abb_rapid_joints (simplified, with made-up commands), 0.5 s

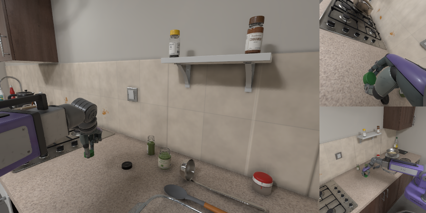R joints -20 92 53 21 -61 -37, 608 278 110, 0 -1 -100, 62 79 -1, 32, tips 16 21 122, 24 68 123, 6 68 122, -8 28 64, -17 31 56. Torso joints 703. Camera 287 -304 436, 80 56 -22, 58 -82 1
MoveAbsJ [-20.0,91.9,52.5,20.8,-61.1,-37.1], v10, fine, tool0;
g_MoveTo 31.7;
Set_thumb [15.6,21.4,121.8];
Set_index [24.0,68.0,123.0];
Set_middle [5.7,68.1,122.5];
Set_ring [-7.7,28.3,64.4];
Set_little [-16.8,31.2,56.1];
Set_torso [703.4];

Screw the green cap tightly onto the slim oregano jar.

MoveAbsJ [-12.0,94.5,170.4,25.6,-67.3,-46.0], v1000, fine, tool0;
g_MoveTo 16.1;
Set_thumb [16.6,43.5,115.7];
Set_index [22.0,57.0,121.0];
Set_middle [5.6,58.1,119.5];
Set_ring [-7.7,29.3,62.4];
Set_little [-16.2,31.1,57.4];
